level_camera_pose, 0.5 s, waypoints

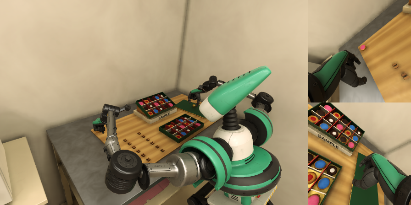R 315 569 1145, -1 100 -1, -65 0 76, 29, tips 15 16 125, 15 77 125, 6 43 74, -10 40 66, -21 39 59. L -224 596 775, 1 100 -1, 67 -1 -74, 31, tips 15 -15 125, 15 -78 125, 6 -43 75, -10 -40 66, -21 -39 60. Base. Camera 689, 3 45 89, 100 -6 0
R579642536499600499435500576029t500500500i500500500m500500500r500500500l500500500 L444649444501600499567499426031t500500500i500500500m500500500r500500500l500500500 B500500500

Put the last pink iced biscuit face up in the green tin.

R579642537500600500435500576030i500499500r500500499 L425660476500600500568500427032m500499500l501500500
